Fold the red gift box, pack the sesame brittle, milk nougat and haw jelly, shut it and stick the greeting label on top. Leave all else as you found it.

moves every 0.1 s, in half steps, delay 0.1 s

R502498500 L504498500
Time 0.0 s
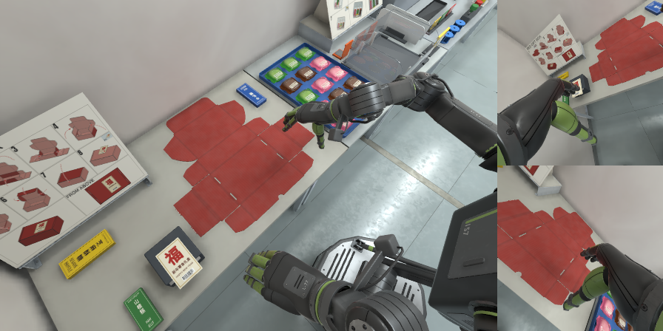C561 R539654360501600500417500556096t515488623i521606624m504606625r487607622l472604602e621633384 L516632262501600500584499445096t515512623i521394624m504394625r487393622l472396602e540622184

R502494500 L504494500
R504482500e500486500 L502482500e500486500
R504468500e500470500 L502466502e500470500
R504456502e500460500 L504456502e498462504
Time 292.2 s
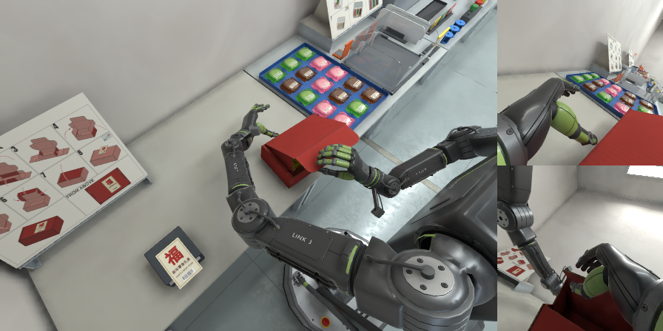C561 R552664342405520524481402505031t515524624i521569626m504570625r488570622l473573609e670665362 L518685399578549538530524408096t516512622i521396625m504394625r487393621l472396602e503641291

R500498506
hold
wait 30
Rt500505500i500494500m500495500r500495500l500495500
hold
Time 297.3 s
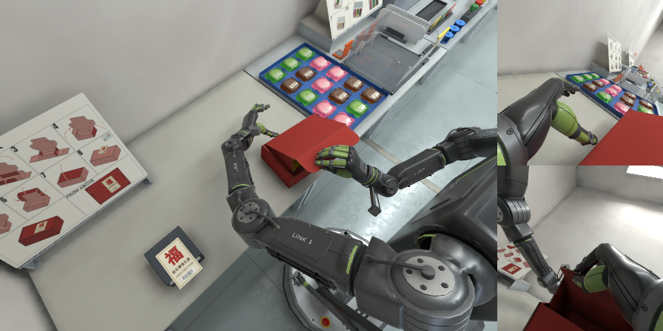C561 R551664343405520526481402505000t515538624i521551626m504552624r487551622l473549609e669666362 L518685399578549538530524408096t516512622i521396625m504394625r487393621l472396602e503641291

R496484510
R489472518500502502500
R487466521502502502500 Lt500501500
R487468523502504502500
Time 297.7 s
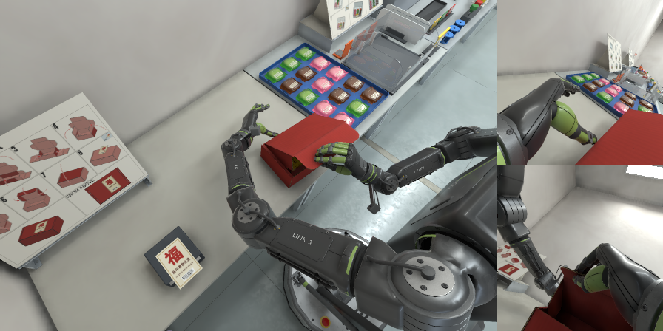C561 R550661345406519527481402505000t515538624i520551626m504552624r488550622l473549609e668666362 L518685399578549538530524408096t515511623i521396625m504394625r487393621l472396602e503641291

R483468527502504504500 Lt500502500
R479470531502506506500
R474474535502506508500
R474480537502506508500 Lt500504498
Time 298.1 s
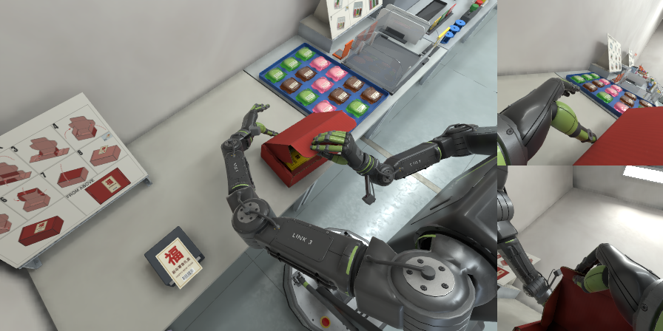C561 R546654351406516529485401505000t515539624i520552626m504552624r488550622l473549609e666665364 L518685399578549538530524408096t515509624i521396625m504394625r487393621l472396602e503641291

R472486537504508508500 Lt501505498
R470490539504512508500
R472494539502510508500i499486494m500497499r501495497l501498499
R472498539502510508500
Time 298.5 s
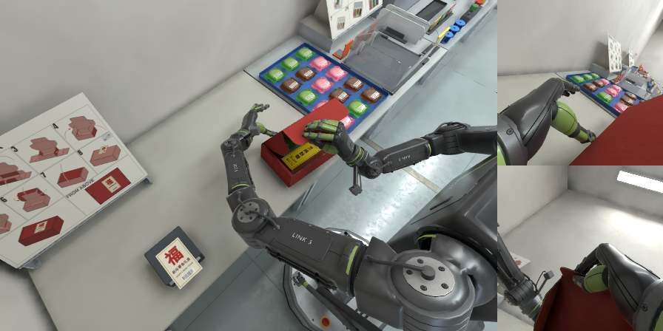C561 R540650359407509535491400503000t515539624i520551626m504553624r487552623l472551610e659666366 L517685399578549538530524408096t514508623i521396625m504394625r487393621l472396602e503641291

R474504535502510506500 Lt503505498
R478506533500508504500
R481508529500506504500
R483510525500506504500 Lt503504499
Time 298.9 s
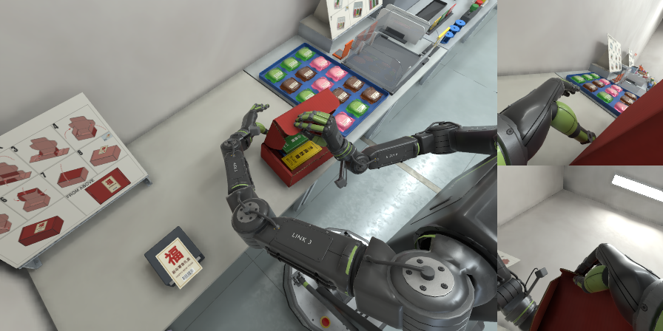C561 R534649366408504540496400501000t514538624i518550625m504553625r487554623l471552610e653666366 L517685399578550538530524408096t515508623i521396625m504394625r487393621l472396602e503641291

R487510521500506502500 Lt503503499
R489510518498504502500i502488495m501497499l503495498 Lt503501500
R495510512 Lt503500500
hold
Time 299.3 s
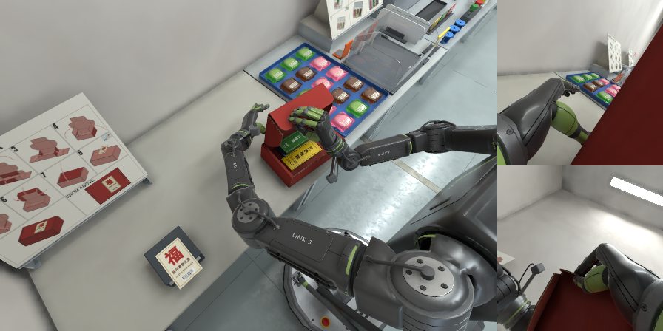C561 R531650371409500542499400499000t514538624i519550625m504553625r487554623l471552610e648665367 L518685399578550538530524408096t515508622i521396625m504394625r487393621l472396602e503641291

Ri500490496 Lt503501500
hold
hold
hold
hold
Lt502501500
Lt501501500
hold
hold
hold
hold
Rt503520492r501491496
hold
hold
Lt500501500
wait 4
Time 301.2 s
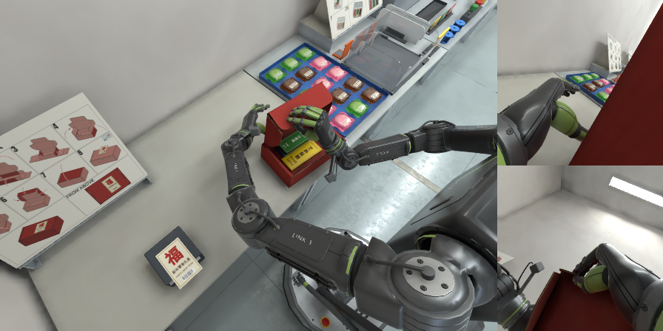C561 R531650371409500543499400499000t515538624i521550625m505553625r487554623l473552610e648665367 L518685399578549538530524408096t516507623i521396625m504394625r487393621l472396602e503641291

Rt503520493i498491496r502490495l503495498
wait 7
Lt499501499
hold
hold
Lt500502500
R502498500500500500500 Lt500501500
hold
hold
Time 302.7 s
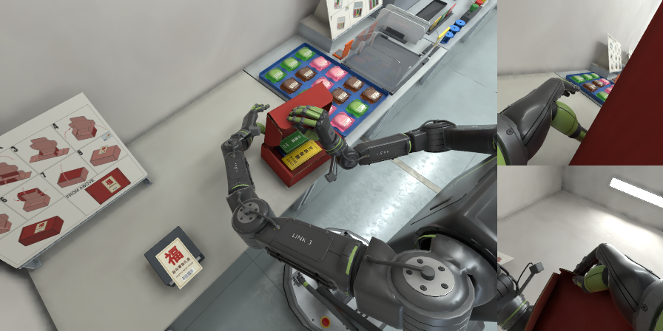C561 R531649371409500542499400498000t515538624i521550625m505553625r488553622l473552610e648665367 L518685399578549538530524408096t516507623i521396625m504394625r487393621l472396602e503641291

Rt504519493r501492496l501496498 Lt500503500
R502498498500500500500
hold
hold
Lt500501499
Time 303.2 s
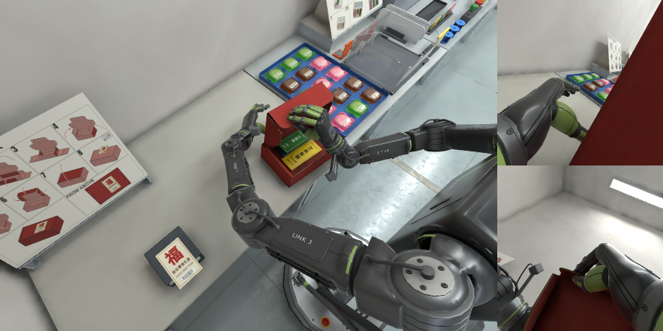C561 R531649371409500542499400497000t515538624i521551625m505553625r488553622l473551609e648665368 L518685399578549538530524408096t515508623i521396625m504394625r487393621l472396602e503641291

hold
Rt501510497i500495499m500499500r501496498l500499499 Lt501500500
Rt501500500i500499500m500499500r500500501l501500500
Rt500498500i500502500m500502500r500502500l500502500
Rt500496500i500504500m500504500r500504500l500503500 Lt501500500
Rt500490500i500513500m500510500r499514501l499514500
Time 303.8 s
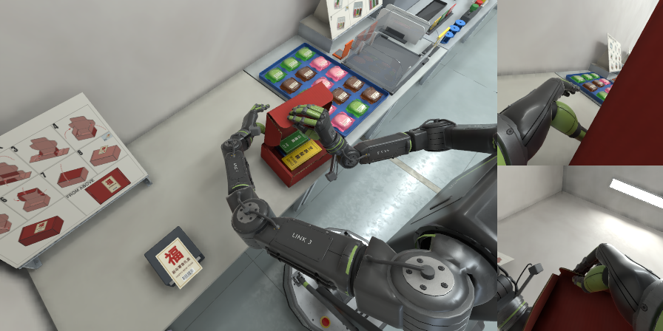C561 R531649371409500542499400497001t515536625i521552626m505554625r488554623l474552609e648665368 L518685399578549538530524408096t516507623i521396625m504394625r487393621l472396602e503641291

Rt500479500i501529499m500524500r499524500l499527499 Lt500502500
Rt500470500i500538496m500538498r500532498l503532499 Lt499505500
Ri499537493m500534496r501523498l501525499
Ri499514499m500515499r501513499l499516498 Lt499505499
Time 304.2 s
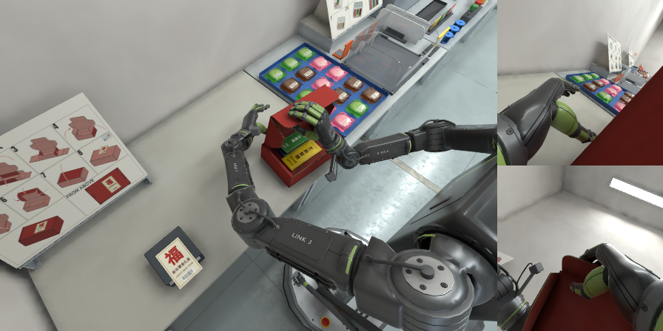C561 R531649372409500542499400498048t515517625i522580625m505579626r487578623l473579609e648665367 L518685399578549538530524408096t516508624i521396625m504394625r487393621l472396602e503641291

Ri500499502m499500501l499508498 Lt500505498
Ri500492504m499495502l499504498 Lt500506498
Rm500496501
Lt501506498
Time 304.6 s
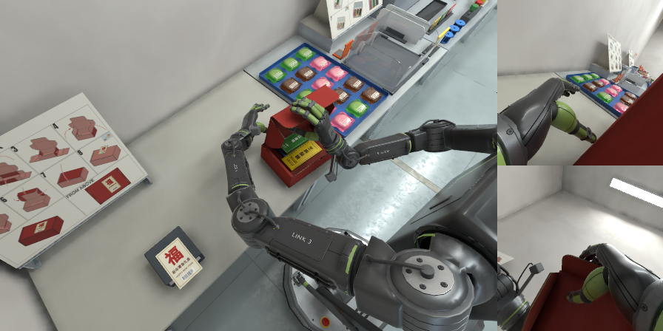C561 R531649371409500542499400498075t515503625i521593625m504593625r488591622l473595607e648665367 L518685399578549538530524408096t515510624i521396625m504394625r487393621l472396602e503641291

Lt502505498
Rl500499501 Lt501505498
Rl500498501 Lt501505498
Rl500497501
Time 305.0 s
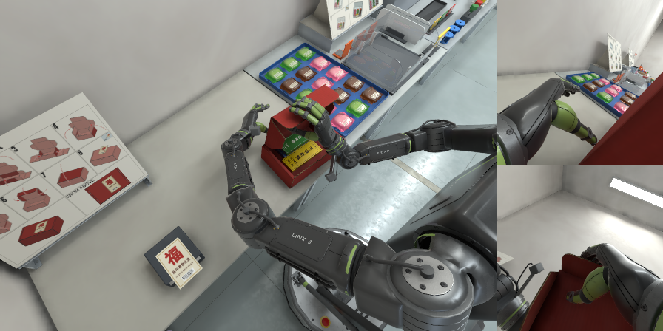C561 R531649371409500542499400498073t515503625i521591626m504591625r488591622l472596606e648665367 L518685399578549538530524408096t515512623i521396625m504394625r487393621l472396602e503641291

hold
R510502494498500500500l500497501
R527506487494502500500
R541506482l500497501
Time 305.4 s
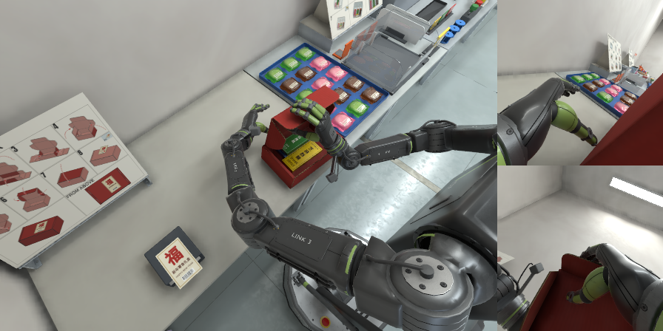C561 R532650371410501543499400499073t515503625i521591626m504591625r488591622l473593608e649665367 L518685399578549538530524408096t515513622i521396625m504394625r487393621l472396602e503641291

R545500480l500497501
R547494478500500500500l500497501
R547488476498502496500l500497501 Lt500502499
R549484474493508488500l500500501 Lt500501499
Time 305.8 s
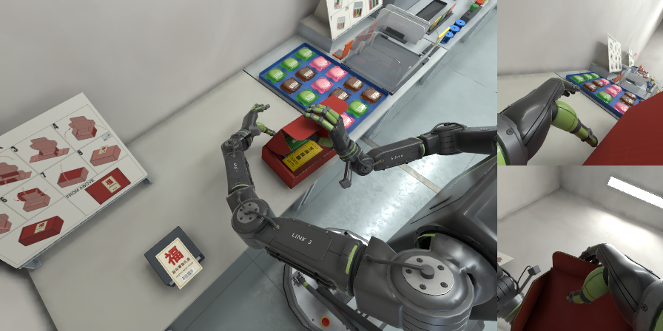C561 R542650366410503544498400501073t515503625i521591626m504591625r488591622l473589609e658666365 L518685399578549538530524408096t515514622i521396625m504394625r487393621l472396602e503641291

R551478474487512479500l500502500
R549474474485514475500 Lt500501499
R547474474485516475500l500503499 Lt500503499
R545474476485516473500 Lt500504498
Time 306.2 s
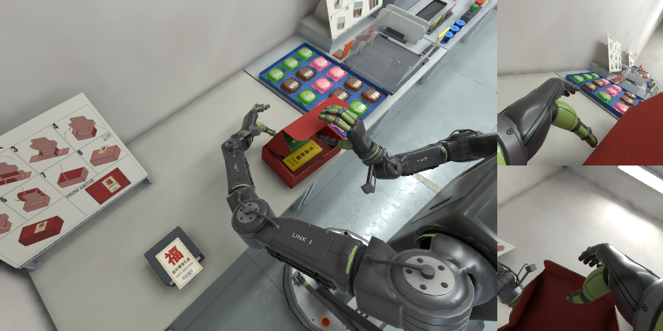C561 R553646361416521550483402512073t515503625i521591626m504591625r488591622l473591609e669667360 L518685399578549538530524408096t515514621i521396625m504394625r487393621l472396602e503641291

R543474476483516473500
R533480480487512479500 Lt500502499
R516492491496504490500
Lt501499500
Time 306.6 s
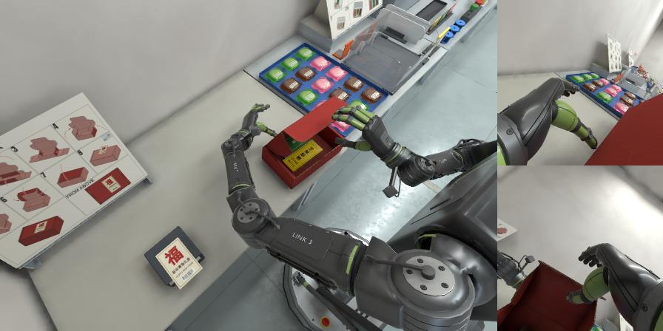C561 R561642357426540555469408525073t515503625i521591626m504591625r488591622l473592608e672670353 L518685399578549538530524408096t515516620i521396625m504394625r487393621l472396602e503641291

R500498500
Lt500499501
R490492508494504494500e474504509 L502496496t500497502
R469486523485508481500e433510517 L504496492t500497502
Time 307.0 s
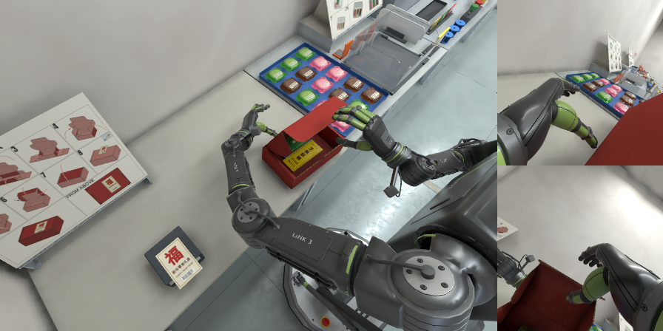C561 R561642358427541555467409525073t515503625i521591626m504591625r488591622l473592608e672670353 L518685399578549538530524408096t515515621i521396625m504394625r487393621l472396602e503641291

R459478526479508475500e403512517 L506498490
R463474520477508473500e391508515 Lt500499501
R473474513477508473500
R480472507477510473500
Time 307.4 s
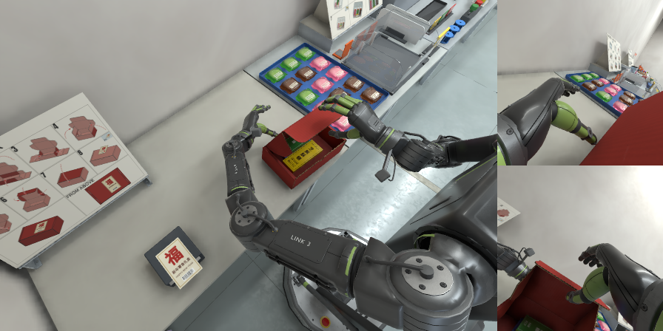C561 R553639363440561551454421541073t515503625i521591626m504591625r488591622l473593608e654672356 L519685398578549538530524408096t515511623i521396625m504394625r487393621l472396602e502641289

R482472505477510473500
R482478507477510473500
R479486513475510475500 Lt501502499
R477494517475510477500
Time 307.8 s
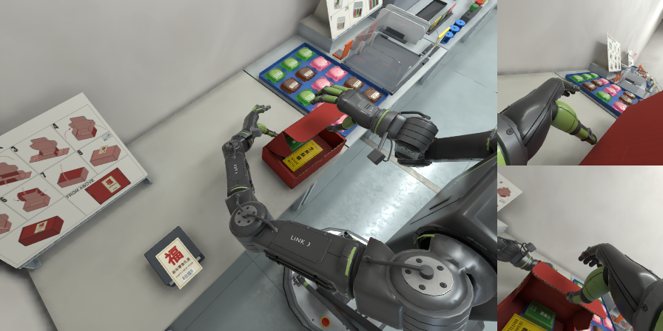C561 R549635365457580542444440557073t515503625i521591626m504591625r488591622l473593608e629669356 L519685398578549538530524408096t514511623i521396625m504394625r487393621l472396602e502641289

R477500517475510477500e429460511
R477502517475510477500e442448531 Lt501502499
R477508519475510477500e458450536
R479520521477508479500e469472511
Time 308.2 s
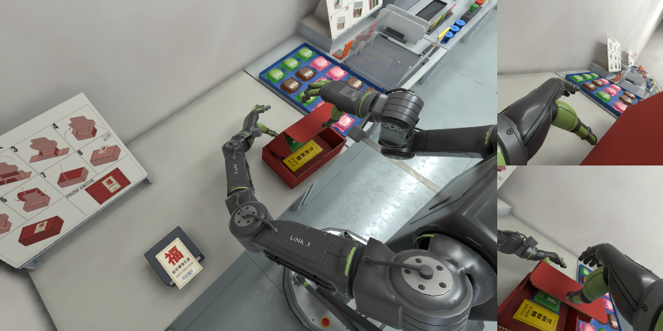C561 R544636368476593527440464571073t515503625i521591626m504591625r488591622l473593608e613661358 L519685398578549538530524408096t515512623i521396625m504394625r487393621l472396602e502641289

R487530515481506483500e483498485 Lt501502499
R496538504485502487500e500506490
R506540494488500491500e509518484
R515540487490500494500e506532458 Lt501504498
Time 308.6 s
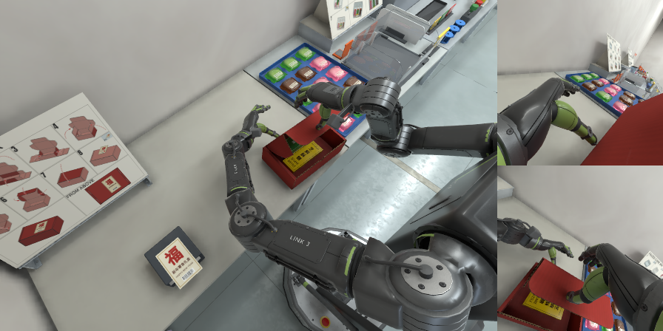C561 R542644370489598514439482577073t515503625i521591626m504591625r488591622l473593608e609658359 L518685398578549538530524408096t515512623i521396625m504394625r487393621l472396602e502641289

R517540481490500494500e506534450
R515540483490500492500e512524465 Lt500504498
R513542489490500492500e517516487
R508546492490500492500e522510505
